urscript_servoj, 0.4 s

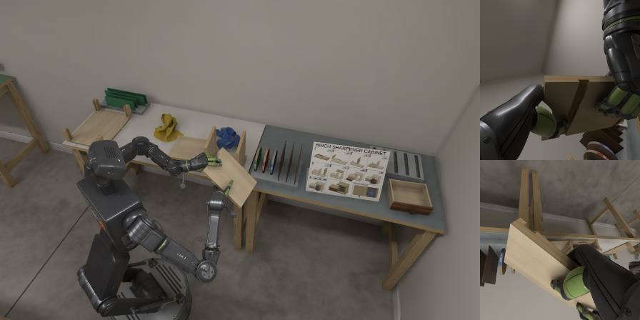R joints 31 50 -20 121 -113 58 40, 540 -193 232, 94 33 3, -17 55 -82, 12, tips 16 30 124, 20 57 125, 5 57 125, -12 56 121, -28 54 109. L joints 74 22 -83 112 -24 -51 69, 541 -102 300, 86 -34 -39, -18 51 -84, 17, tips 15 -31 125, 24 -62 126, 6 -63 126, -10 -43 56, -22 -41 51. Torso joints 461. Base. Camera -171 -1032 1528, 48 51 -71, 74 -67 1
servoj([0.5414, 0.8800, -0.3408, 2.1101, -1.9692, 1.0206, 0.7007]) # right
rq_move(223) # right
set_thumb([0.016, 0.030, 0.124]) # right
set_index([0.020, 0.057, 0.125]) # right
set_middle([0.005, 0.057, 0.125]) # right
set_ring([-0.012, 0.056, 0.121]) # right
set_little([-0.028, 0.054, 0.109]) # right
servoj([1.2908, 0.3917, -1.4504, 1.9553, -0.4128, -0.8965, 1.2065]) # left
rq_move(211) # left
set_thumb([0.015, -0.031, 0.125]) # left
set_index([0.024, -0.062, 0.126]) # left
set_middle([0.006, -0.063, 0.126]) # left
set_ring([-0.010, -0.043, 0.056]) # left
set_little([-0.022, -0.041, 0.051]) # left
set_torso([0.461])
set_base([0.000, 0.000, 0.0000])

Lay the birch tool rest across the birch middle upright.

servoj([0.6269, 0.8911, -0.4249, 2.1640, -2.1437, 1.1228, 0.6848]) # right
rq_move(255) # right
set_thumb([0.021, 0.065, 0.108]) # right
set_index([0.020, 0.035, 0.116]) # right
set_middle([0.005, 0.048, 0.120]) # right
set_ring([-0.012, 0.053, 0.119]) # right
set_little([-0.026, 0.053, 0.108]) # right
servoj([1.0898, 0.4670, -1.3929, 2.0062, -0.7648, -0.8616, 1.4170]) # left
rq_move(108) # left
set_thumb([0.015, -0.014, 0.125]) # left
set_index([0.024, -0.082, 0.125]) # left
set_middle([0.006, -0.085, 0.125]) # left
set_ring([-0.010, -0.041, 0.062]) # left
set_little([-0.021, -0.039, 0.056]) # left
